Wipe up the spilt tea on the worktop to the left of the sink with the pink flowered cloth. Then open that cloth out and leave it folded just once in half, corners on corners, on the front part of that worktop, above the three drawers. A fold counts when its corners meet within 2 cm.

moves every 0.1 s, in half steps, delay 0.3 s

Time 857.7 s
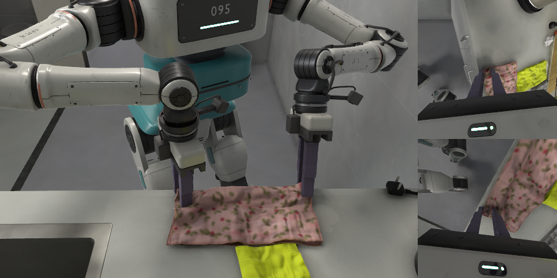C539 R490637368500600501540501408028e415563358 L555637372502590456503456410020e611589449

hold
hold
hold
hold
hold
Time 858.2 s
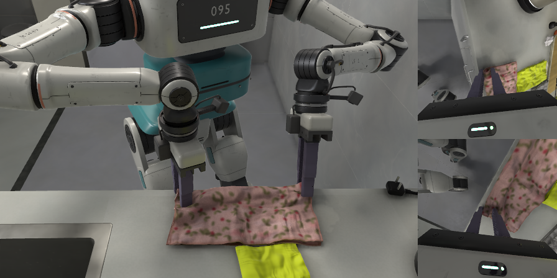C539 R490637368500600501540501408028e415563358 L555637372502590456503456410020e611589449

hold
R500496500 L499496502
R500478500 L499482509
R497456498500500500535 L500462519500500500536
R486434488 L499440531
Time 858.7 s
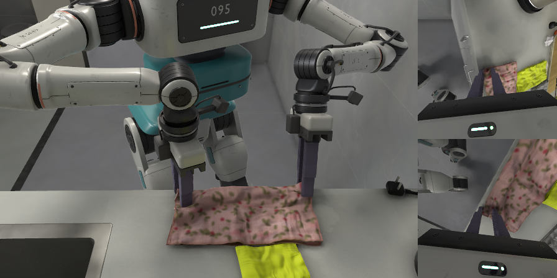C539 R490637368500600501540501408028e415563358 L554636372502590456503456410020e611589449

R475422479500500500540 L497424537500500500540
R465420472500500500540 L498418539500500500540e512454501
R462424470500500500540 L499422538500500500540
R470442476499500502540 L499442531502500501540
R481464485501500503540 L500462519502500501537
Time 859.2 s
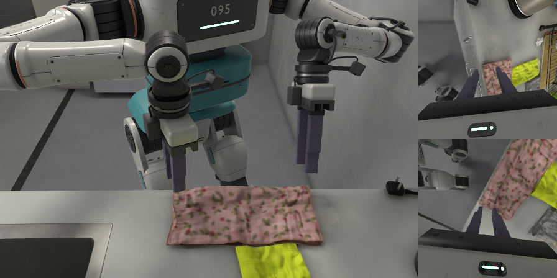C539 R485619364501600501540500408045e409557361 L554619381502589455503455411070e614580449

R491482492502500501540 L502482508
R497494498500500500540
R498500499499500502540 L500500500
R500502500499500502540
R500502500500500500524
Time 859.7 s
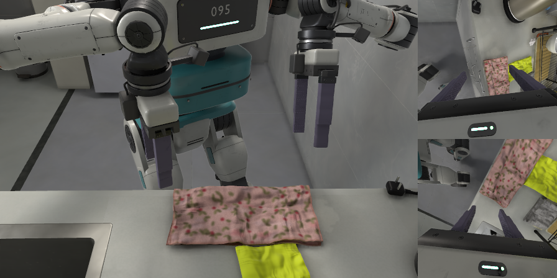C539 R480610360500600501540501408082e406555363 L554610385501590456503456410127e615576450

R500500500
hold
hold
hold
hold
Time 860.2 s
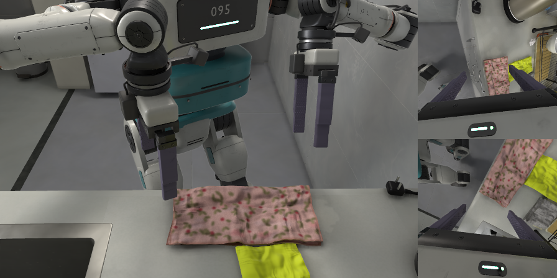C539 R480610360500600501540501408128e406555363 L554610385501590456503456410127e615576450

hold
hold
hold
hold
hold
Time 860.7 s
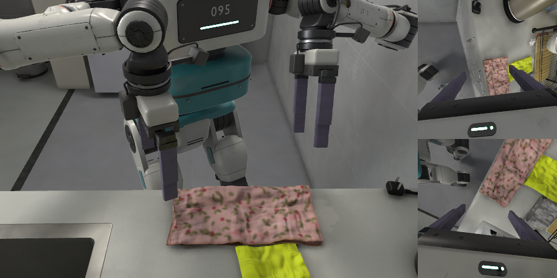C539 R480610360500600501540501408128e406555363 L554610385501590456503456410127e615576450

hold
hold
hold
hold
hold
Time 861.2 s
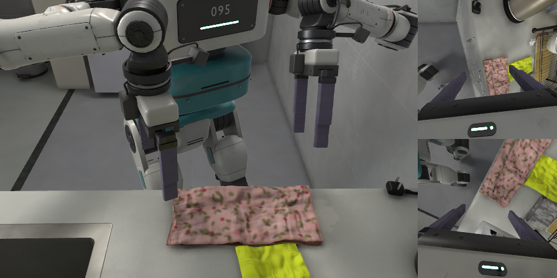C539 R480610360500600501540501408128e406555363 L554610385501590456503456410127e615576450

hold
hold
hold
hold
hold
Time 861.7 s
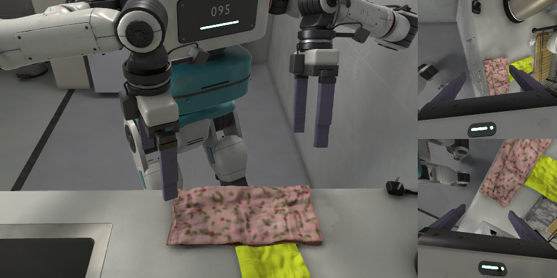C539 R480610360500600501540501408128e406555363 L554610385501590456503456410127e615576450

done
